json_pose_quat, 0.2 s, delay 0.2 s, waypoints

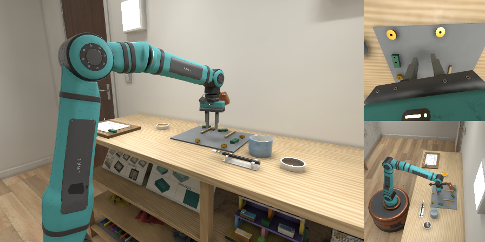R 724 62 924, -1 0 -100, -46 89 1, 32. Base. Camera 36 -621 1180, 58 78 -23, 80 -60 -2
{"arm": {"position": [0.724, 0.062, 0.924], "rotation": [0.003, 0.239, -0.971, -0.003], "gripper": 0.032}, "base": [0.000, 0.000, 0.000]}

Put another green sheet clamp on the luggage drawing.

{"arm": {"position": [0.785, -0.019, 0.918], "rotation": [0.002, 0.117, -0.993, -0.002]}}
